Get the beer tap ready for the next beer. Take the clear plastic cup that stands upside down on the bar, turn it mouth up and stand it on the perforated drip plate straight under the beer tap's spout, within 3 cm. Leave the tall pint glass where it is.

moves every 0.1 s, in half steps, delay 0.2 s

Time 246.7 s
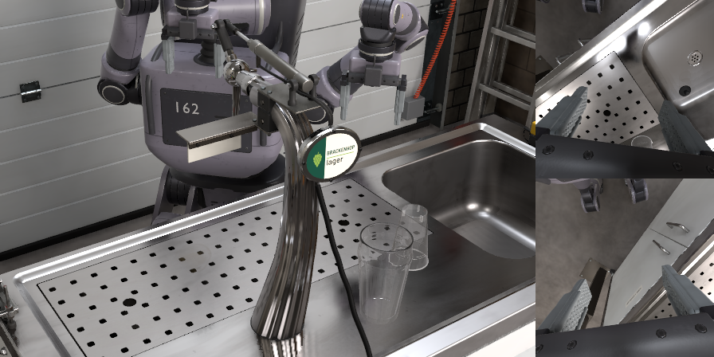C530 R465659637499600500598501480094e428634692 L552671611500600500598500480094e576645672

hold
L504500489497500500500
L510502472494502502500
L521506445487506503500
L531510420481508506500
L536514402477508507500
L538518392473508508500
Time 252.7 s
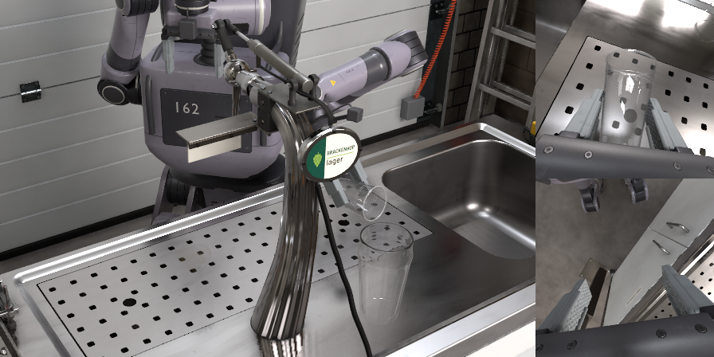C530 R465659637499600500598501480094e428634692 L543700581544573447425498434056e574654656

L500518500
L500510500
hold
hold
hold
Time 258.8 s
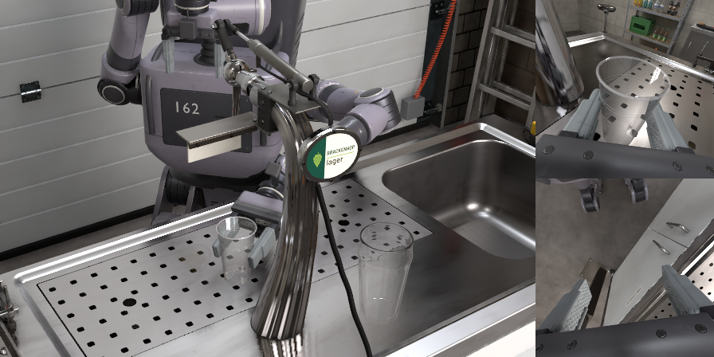C530 R465659637499600500598501480094e428634692 L486697530455526415412500547058e559676631

hold
hold
L500500500500500500524
hold
hold
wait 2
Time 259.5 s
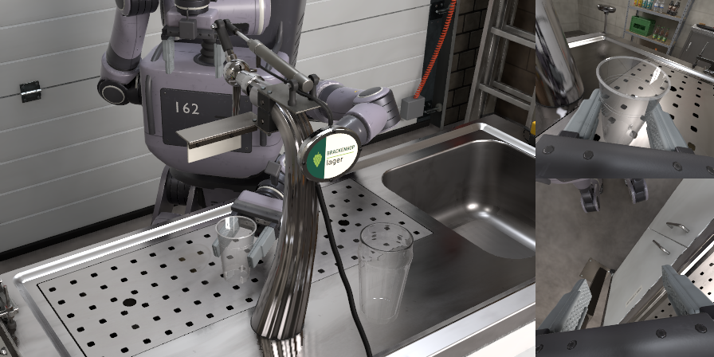C530 R465659637499600500598501480094e428634691 L486697530455526415412500547057e558676631

hold
L502496506500500500512
L510486521
L520470535
L527448549
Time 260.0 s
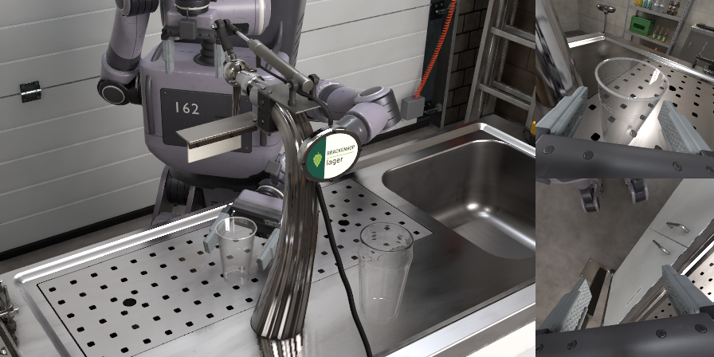C530 R465659637499600500598501480094e428634691 L486697531455526415412500547094e559676632

L529430554e543458542
L527418549e534454545
L521422540e521456540
L512438526e509466529
L508460515
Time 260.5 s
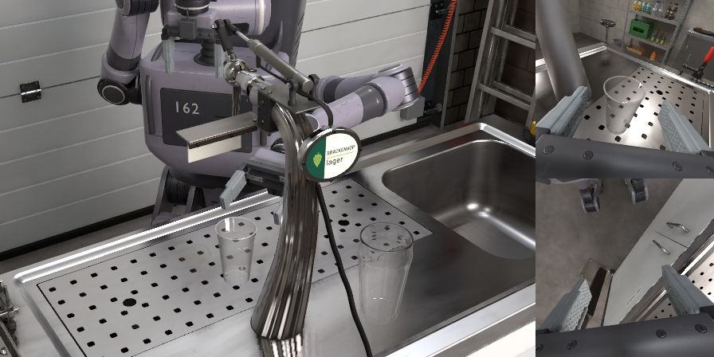C530 R465659637499600500598501480094e428634691 L493680544455526415412500547094e569667641

L504482505
hold
hold
hold
hold
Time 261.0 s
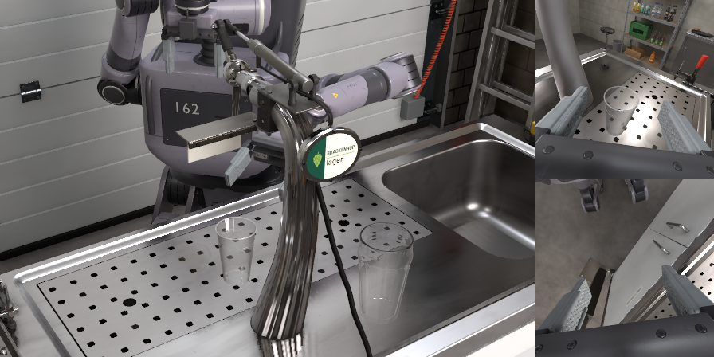C530 R465659637499600500598501480094e428634691 L495673547455526415412500547094e570662645

hold
hold
hold
hold
hold
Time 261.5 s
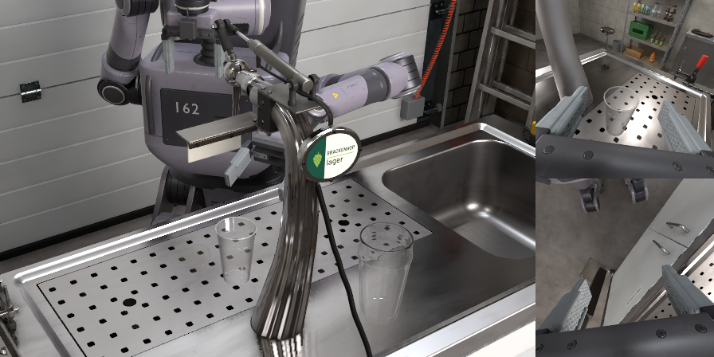C530 R465659637499600500598501480094e428634691 L495673547455526415412500547094e570662645

hold
